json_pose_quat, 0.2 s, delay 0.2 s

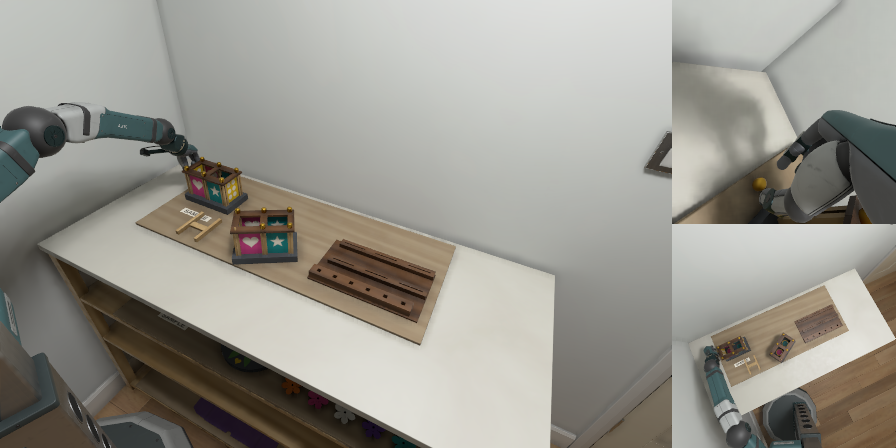R 487 -640 52, -12 -12 -99, 72 -69 0, 16, tips 15 25 124, 15 68 125, 6 43 74. Base. Camera -655 -270 724, 58 -53 -62, -65 -76 4
{"arm": {"position": [0.487, -0.640, 0.052], "rotation": [0.034, 0.917, 0.391, -0.079], "gripper": 0.016, "thumb": [0.015, 0.025, 0.124], "index": [0.015, 0.068, 0.125], "middle": [0.006, 0.043, 0.074]}, "base": [0.000, 0.000, 0.000]}

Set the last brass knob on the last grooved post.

{"arm": {"position": [0.486, -0.641, 0.051], "rotation": [0.035, 0.917, 0.390, -0.080], "index": [0.015, 0.069, 0.125]}}
